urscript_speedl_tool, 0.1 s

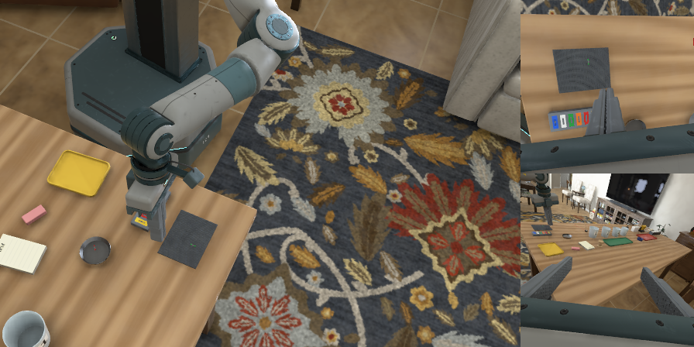R -658 845 834, 37 26 -89, -90 -13 -41, 128. L -100 1017 469, 3 97 -24, -30 -22 -93, 1. Camera 1070, 9 85 52, 100 -10 0

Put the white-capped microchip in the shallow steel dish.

speedl(in_tool([0.000, 0.000, 0.000, 0.00, 0.00, 0.00]), a=5) # right
rq_move(0) # right
speedl(in_tool([-0.110, 0.135, 0.012, -0.27, 0.31, 1.66]), a=5) # left
rq_move(254) # left
